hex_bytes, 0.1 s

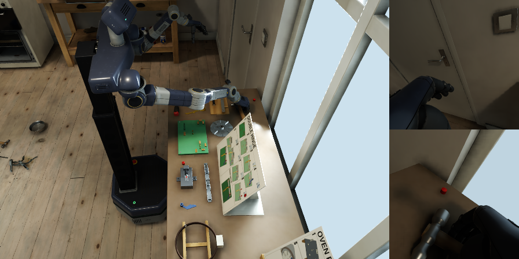R 290 1208 1298, -6 98 18, 98 2 21, 18, tips 15 31 124, 22 64 125, 4 64 125, -12 63 121, -27 62 109. L 33 904 1636, 31 93 -17, -73 12 -68, 96, tips 15 12 123, 21 -106 124, 4 -106 125, -13 -107 122, -28 -104 102. Base. Camera 2077, 0 74 68, 100 0 0

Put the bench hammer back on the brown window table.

8027FB7FC800800800F3780777E82780684D8137FA82C80D800819806800800800800800800800800800000800800800800800800800800800800800800800800800800800800
